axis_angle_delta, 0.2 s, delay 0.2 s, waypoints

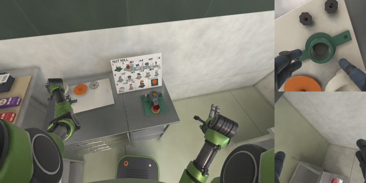R 388 -390 247, 69 -38 -62, 55 -30 78, 126, tips 0 -75 146, 12 74 147, -12 74 147. L 540 629 79, 0 0 -100, 18 98 0, 67, tips 0 43 146, 12 -41 147, -12 -41 146. Base. Camera 103 6 918, 54 4 -84, 7 -100 0

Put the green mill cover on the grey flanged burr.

right position: 0.0 0.0 0.0; thumb: 0.0 0.0 0.0; index: 0.0 0.0 0.0; middle: 0.0 0.0 0.0
left position: -0.5 0.1 -3.2; rotation: -0.21 0.58 -0.79 0.6; gripper: 6.8; thumb: 0.0 0.0 -0.1; index: 0.0 -0.1 0.0; middle: 0.0 0.0 0.0
base: 0.0 0.0 0.0
